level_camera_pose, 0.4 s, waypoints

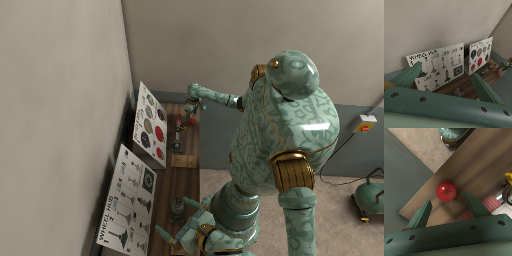R 85 1118 1037, -1 100 -3, -54 -3 -84, 74. L 2 743 275, -67 44 59, 66 0 75, 110. Base. Camera 1177, 6 76 64, 100 -8 0
R521779509499600497446497416074 L500686319433544559566500575110 B500500500

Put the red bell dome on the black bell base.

R522790510499600499449499414074
